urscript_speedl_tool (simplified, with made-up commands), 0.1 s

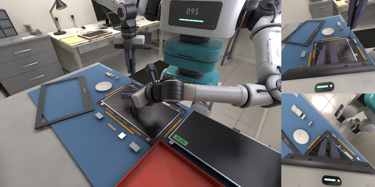R -53 337 628, 0 100 0, 99 0 -14, 13. L -75 381 487, -63 50 59, 69 0 73, 14. Base. Camera 443, -1 61 79, 100 2 0

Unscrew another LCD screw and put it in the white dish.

right: speedl(in_tool([0.000, 0.000, 0.000, -0.01, 0.00, 2.07]), a=5)
right: rq_move(255)
left: speedl(in_tool([0.000, 0.000, 0.000, 0.00, 0.00, 0.00]), a=5)
left: rq_move(227)
set_base([0.000, 0.000, 0.00])
